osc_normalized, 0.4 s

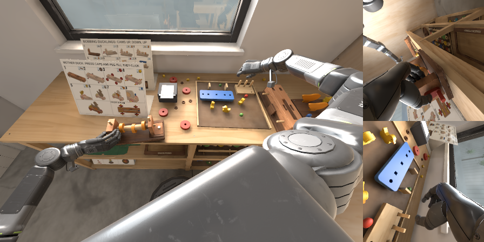R 456 -666 139, 43 -38 -82, 67 74 0, 22, tips 15 21 124, 15 72 125, 6 43 74, -10 40 66, -22 39 60. L 467 137 63, 74 -60 -31, 65 75 9, 39, tips 15 -19 125, 21 -73 125, 4 -73 125, -13 -74 122, -28 -76 109. Base. Head -27 55. Camera 64 -34 602, 49 -26 -83, -46 -89 1

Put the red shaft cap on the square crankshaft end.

[-0.266, -0.160, -0.385, 0.000, 0.000, 0.000, 0.53, 0.000, 0.000, 0.000, 0.000, 0.000, 0.000, 0.000, 0.000, 0.000, 0.000, 0.000, 0.000, 0.000, 0.000, 0.000, 0.000, 0.000, 0.000, 0.000, 0.000, 0.000, 0.51, 0.000, 0.000, 0.000, 0.000, 0.000, 0.000, 0.000, 0.000, 0.000, 0.000, 0.000, 0.000, 0.000, 0.000, 0.000, 0.000, 0.000, 0.000, 0.000, 0.000]
